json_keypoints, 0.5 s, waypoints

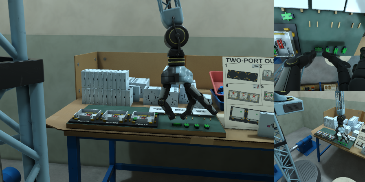R 577 -145 66, -7 -10 -99, 34 -94 7, 18, tips 0 -22 176, 30 125 157, 0 19 178, -30 125 157. Base. Camera -257 -421 339, 86 46 -21, 47 -88 1
{"arm": {"points": [586.3, -133.0, 185.2, 570.9, -127.5, 64.8, 583.7, -163.0, 67.5], "thumb": [0.0, -21.8, 175.8], "index": [30.3, 124.6, 156.5], "middle": [0.0, 19.3, 177.7], "ring": [-30.3, 124.7, 157.1]}, "base": [0.0, 0.0, 0.000]}

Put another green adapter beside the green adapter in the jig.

{"arm": {"points": [587.6, -134.4, 169.2, 572.3, -127.1, 48.8, 585.7, -164.1, 51.3], "thumb": [0.0, -22.8, 175.8], "index": [30.3, 124.3, 156.4], "middle": [0.0, 20.1, 177.7], "ring": [-30.3, 125.5, 157.0]}}
